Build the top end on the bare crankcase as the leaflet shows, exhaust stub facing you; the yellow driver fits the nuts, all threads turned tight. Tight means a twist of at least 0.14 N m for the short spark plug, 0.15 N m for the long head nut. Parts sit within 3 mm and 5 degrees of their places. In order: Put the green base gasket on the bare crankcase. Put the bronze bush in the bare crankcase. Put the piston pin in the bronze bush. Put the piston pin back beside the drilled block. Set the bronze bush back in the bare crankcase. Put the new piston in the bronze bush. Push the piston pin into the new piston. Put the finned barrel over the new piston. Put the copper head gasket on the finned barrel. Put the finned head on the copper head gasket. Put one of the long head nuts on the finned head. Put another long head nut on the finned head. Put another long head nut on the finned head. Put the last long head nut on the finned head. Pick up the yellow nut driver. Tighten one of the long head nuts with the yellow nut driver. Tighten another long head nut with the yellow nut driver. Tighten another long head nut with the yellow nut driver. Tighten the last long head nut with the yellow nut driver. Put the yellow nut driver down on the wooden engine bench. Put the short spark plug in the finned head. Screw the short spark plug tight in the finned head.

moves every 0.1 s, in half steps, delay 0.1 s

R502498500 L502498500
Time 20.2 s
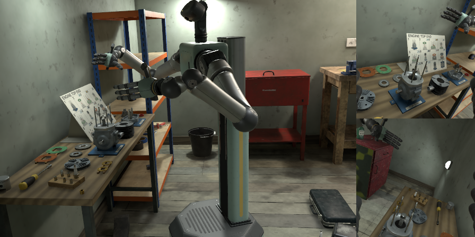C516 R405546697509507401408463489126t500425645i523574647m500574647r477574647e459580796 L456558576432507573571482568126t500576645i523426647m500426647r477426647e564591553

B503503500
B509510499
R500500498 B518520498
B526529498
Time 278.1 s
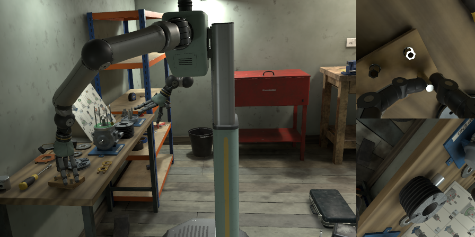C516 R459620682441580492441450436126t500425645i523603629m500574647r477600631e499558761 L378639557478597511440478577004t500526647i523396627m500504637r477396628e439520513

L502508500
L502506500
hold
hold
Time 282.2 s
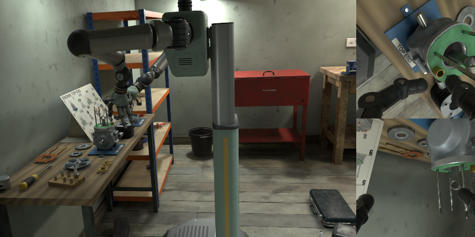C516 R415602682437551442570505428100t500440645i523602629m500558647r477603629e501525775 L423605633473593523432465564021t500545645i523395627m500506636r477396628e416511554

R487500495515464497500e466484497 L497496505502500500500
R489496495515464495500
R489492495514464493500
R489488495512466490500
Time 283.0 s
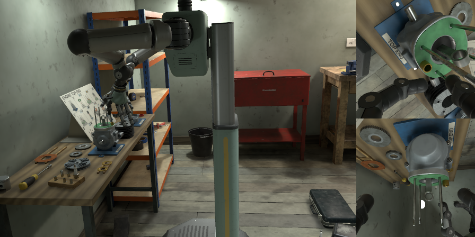C516 R410599680478568430597505475100t500440645i523602629m500558647r477603629e482518770 L422604636473593524431464563021t500545645i523395627m500506636r477396628e416511554

R495474485504482491500
R500484490501490494500
L504498499
hold
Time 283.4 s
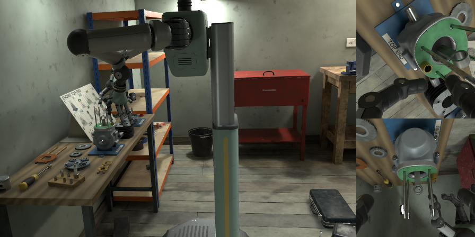C516 R409594678491570430599500487100t500440645i523602629m500558647r477603629e477515768 L422604636473593524431464563021t500545645i523395627m500506636r477396628e416511554

hold
hold
hold
L501498496
L501500494
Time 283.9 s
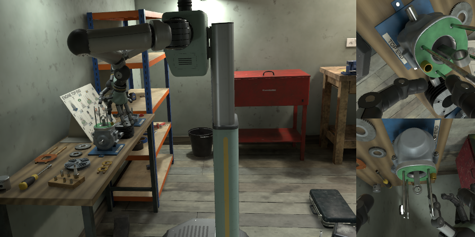C516 R409594678491570430599500487100t500440645i523602629m500558647r477603629e477515768 L422604636473593524431464563021t500545645i523395627m500506636r477396628e416511554

hold
hold
hold
L500504502
L496510507
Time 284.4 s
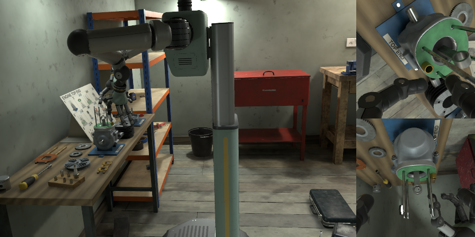C516 R409594678491570430599500486100t500440645i523602629m500558647r477603629e477515768 L422604635473593524431464563021t500545645i523395627m500506636r477396628e416511554

L495518511
L495524511
L498522508
L500518502
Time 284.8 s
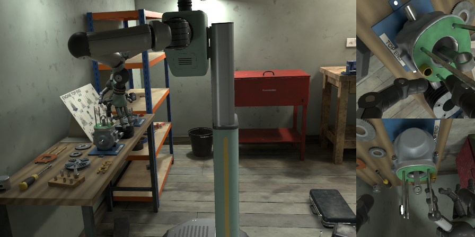C516 R409594678491570430599500486100t500440645i523602629m500558647r477603629e477515768 L421609638473593524431464563021t500545645i523395627m500506636r477396628e416515556

L500518498
L500516498
L500512498
L500508498
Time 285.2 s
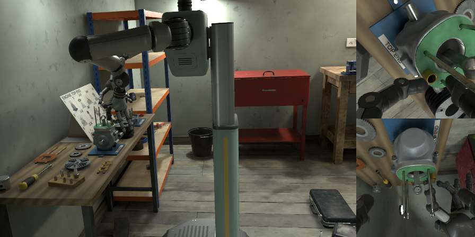C516 R409594678491570430599500486100t500440645i523602629m500558647r477603629e477515768 L421613638473593524431464563021t500545645i523395627m500506636r477396628e416518556

L502504498
hold
hold
hold
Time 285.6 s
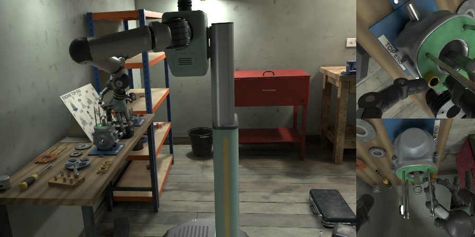C516 R409594678491570430599500486100t500440645i523602629m500558647r477603629e477515768 L421614638473593524431464563021t500545645i523395627m500506636r477396628e416518556

hold
L500500500498500498500
L500500502497498495500
L500498502495498495500
L500498502495498495500
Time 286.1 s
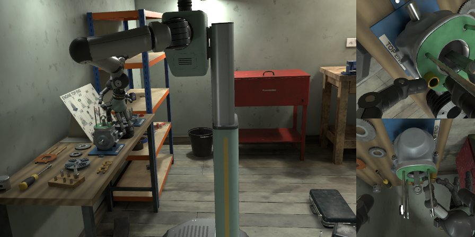C516 R409594678491570430599500486100t500440645i523602629m500558647r477603629e477515768 L420614639475594522430467563021t500545645i523395627m500506636r477396628e416518558

hold
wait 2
Lt500498499
Lt500491500
Lt500494501
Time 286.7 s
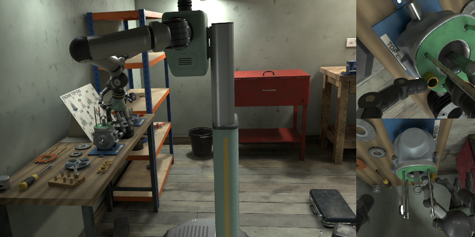C516 R409594678491570430599500486100t500440645i523602629m500558647r477603629e477515768 L420614639476595521429469563020t500544645i523395627m500506636r477396628e416517559

hold
Lt500495501
Lt500494501
Lt500494500
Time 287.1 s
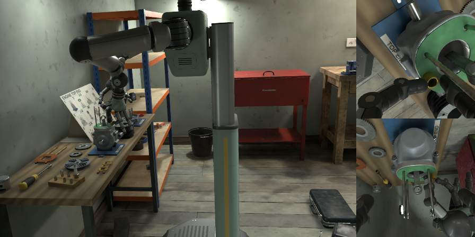C516 R409594678491570430599500486100t500440645i523602629m500558647r477603629e477515768 L420614639476595521429469563013t500536646i523395627m500506636r477396628e415517559

Lt500494500
Lt500493500
hold
Lm500501500
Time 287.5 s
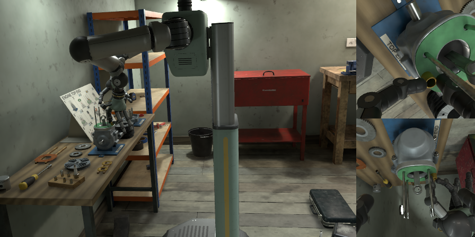C516 R409594678491570430599500486100t500440645i523602629m500558647r477603629e477515768 L420614639476595521429469563011t500533647i523395627m500505636r477396628e415517559

Lm500502500
hold
hold
Lt500503500m500503499
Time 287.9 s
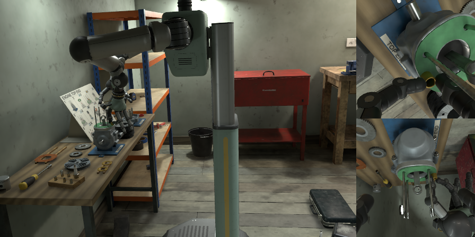C516 R409594678491570430599500486100t500440645i523602629m500558647r477603629e477515768 L420614639476595521429469563011t500533647i523395627m500504637r477396628e415517559

Lt500507500m500504498
Lt500508500
Lt500508500m500503498
Lt500507499m500500499
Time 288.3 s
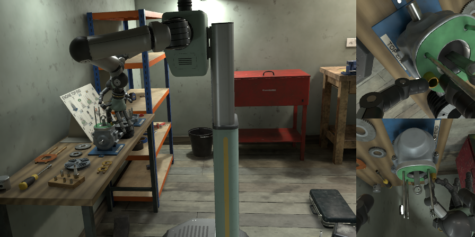C516 R409594678491570430599500486100t500440645i523602629m500558647r477603629e477515768 L420614639476595521429469563014t500540647i523395627m500508635r477396628e416518559

Lt500502499m500498501
Lt500498499
Lt500496499
Lt500496499
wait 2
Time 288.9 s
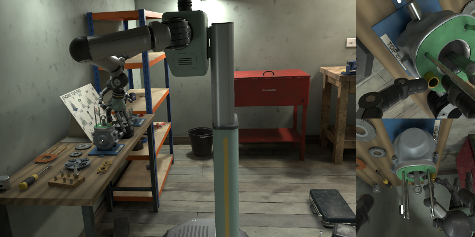C516 R409594678491570430599500486100t500440645i523602629m500558647r477603629e477515768 L420614639476595521429469563015t500539645i523395627m500506636r477396628e416518559

hold
L502498498502500502500
L500496498503500503500
hold
hold
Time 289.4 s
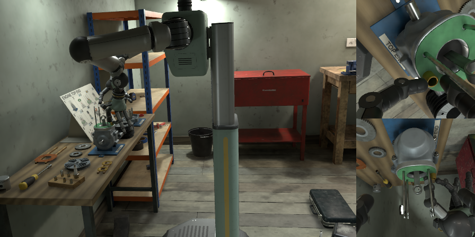C516 R409594678491570430599500486100t500440645i523602629m500558647r477603629e477515768 L420613639475594522429467563015t500538645i523395627m500506636r477396628e416518558

hold
Lt500494500
Lt500496501
Lt500496501
Lt500496501
Lt500496501
Lt500496501m500499500
L502500498t500496501
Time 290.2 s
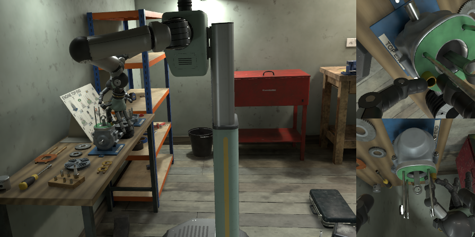C516 R409594678491570430599500486100t500440645i523602629m500558647r477603629e477515768 L420613639475594522429467563011t500533647i523395627m500505636r477396628e416518558

Lt500495500
Lt500495500m500501499
Lm500502499
Lm500503499
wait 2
L502498498
L502496498
L500494498
L500492498
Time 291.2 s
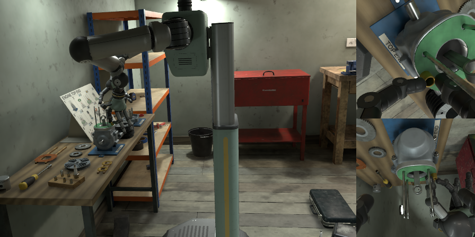C516 R409594678491570430599500486100t500440645i523602629m500558647r477603629e477515768 L420613639475594522429467563010t500532648i523395627m500504637r477396628e416517558

hold
hold
hold
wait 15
L503494497e500490502
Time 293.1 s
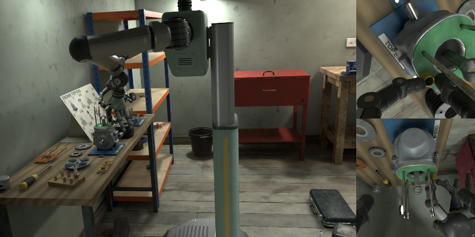C516 R409594678491570430599500486100t500440645i523602629m500558647r477603629e477515768 L420612639475594522429467563010t500532648i523395627m500504637r477396628e416517558

L505490495
L516482493500498498500
L527478488503494495500
L536474484504492493500
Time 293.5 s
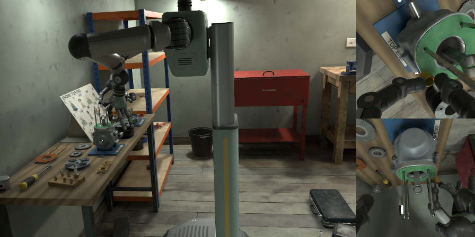C516 R409594678491570430599500486100t500440645i523602629m500558647r477603629e477515768 L423609638477595522428468561010t500532648i523395627m500504637r477396628e416514557

L543474481505490489500
L541476481505486485500
L533480481506482481500
L518484482510478475500
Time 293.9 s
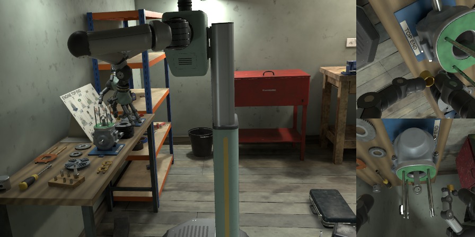C516 R409594678491570430599500486100t500440645i523602629m500558647r477603629e477515768 L431604634484596524419474552010t500532648i523395627m500504637r477396628e417512552

L504488480510476474500
L498492479510476474500
L496494481512476472500
L496494483512474472500
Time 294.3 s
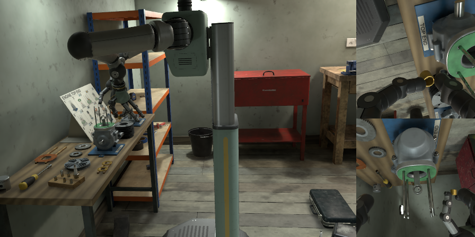C516 R409594678491570430599500486100t500440645i523602629m500558647r477603629e477515768 L431602631499595530407488534010t500532648i523395627m500504637r477396628e421514539

L494494482510474474500
L494494482510476472500
L493494484512476472500
L493496486512474474500
